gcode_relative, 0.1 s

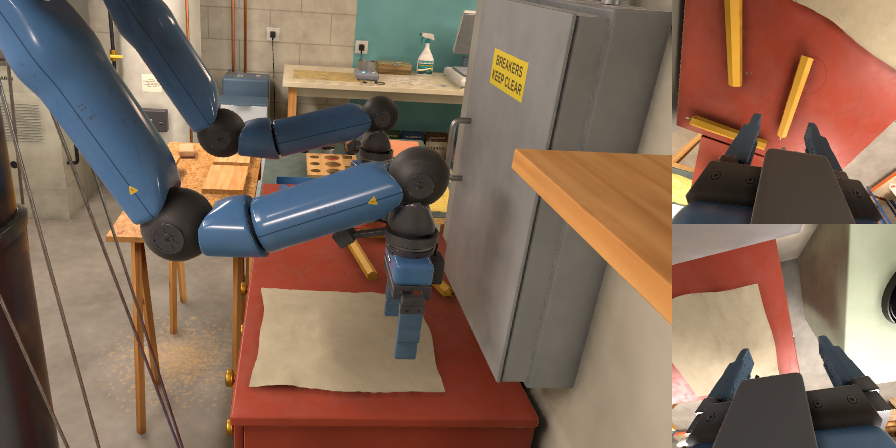R 571 -267 1064, 0 0 -100, 0 -100 0, 94. L 582 223 1025, 0 0 -100, -96 -27 0, 63. Base. Camera 417 -979 1530, 7 91 -40, 100 -5 6

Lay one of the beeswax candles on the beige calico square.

T2 G91 G1 X-1.1 Y-1.3 Z-2.5 A0.0 B0.0 C-3.6 S63.1
